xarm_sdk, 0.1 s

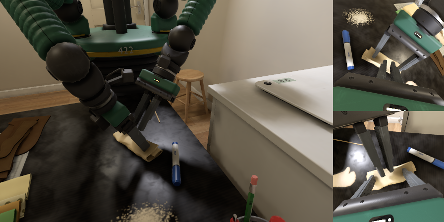R 535 -20 27, -20 39 -90, 89 46 0, 89. L 525 -3 61, 29 -56 -78, -68 -70 25, 13. Base. Camera 970 -34 362, -83 21 -51, 25 97 -1
right.set_servo_cartesian([534.8, -20.2, 27.2, -179.9, -26.1, 117.2])
right.set_gripper_position(687)
left.set_servo_cartesian([524.6, -3.3, 60.7, 162.4, -35.2, -33.8])
left.set_gripper_position(101)
base.move(0.0, 0.0, 0.0)

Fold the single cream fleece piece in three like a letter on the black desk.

right.set_servo_cartesian([534.6, -20.4, 27.3, -180.0, -26.1, 117.3])
left.set_servo_cartesian([530.8, -6.8, 54.5, 176.5, -39.3, -57.4])
base.move(0.0, 0.1, 0.0)
